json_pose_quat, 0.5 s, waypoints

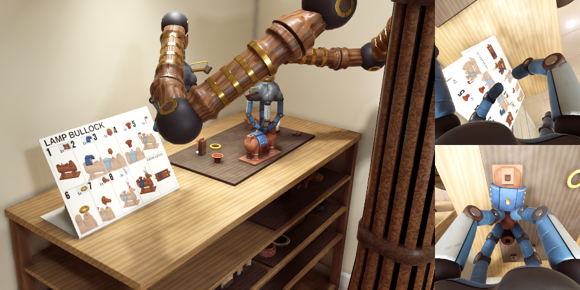R 578 -105 999, 0 0 -100, 78 -63 0, 23, tips 0 -20 178, 21 0 178, 0 22 179, -21 0 179. L 536 350 1140, 0 0 -100, -87 -50 0, 29, tips 0 24 162, 146 0 157, 0 -24 163, -145 0 159. Base. Camera -652 1270 1654, 68 -63 -37, -67 -74 2
{"right": {"position": [0.578, -0.105, 0.999], "rotation": [0.002, -0.902, -0.433, -0.002], "gripper": 0.023, "thumb": [0.000, -0.020, 0.178], "index": [0.021, 0.000, 0.178], "middle": [0.000, 0.022, 0.179], "ring": [-0.021, 0.000, 0.179]}, "left": {"position": [0.536, 0.350, 1.140], "rotation": [0.002, 0.866, -0.499, 0.000], "gripper": 0.029, "thumb": [0.000, 0.024, 0.162], "index": [0.146, 0.000, 0.157], "middle": [0.000, -0.024, 0.163], "ring": [-0.145, 0.000, 0.159]}, "base": [0.000, 0.000, 0.000]}

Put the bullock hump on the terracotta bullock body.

{"right": {"position": [0.578, -0.104, 0.999], "rotation": [0.001, -0.902, -0.432, 0.001], "gripper": 0.026, "thumb": [0.000, -0.022, 0.178], "index": [0.023, 0.000, 0.179], "middle": [0.000, 0.024, 0.179], "ring": [-0.024, 0.000, 0.179]}, "left": {"gripper": 0.030, "thumb": [0.000, 0.025, 0.162], "middle": [0.000, -0.025, 0.162], "ring": [-0.146, 0.000, 0.158]}}
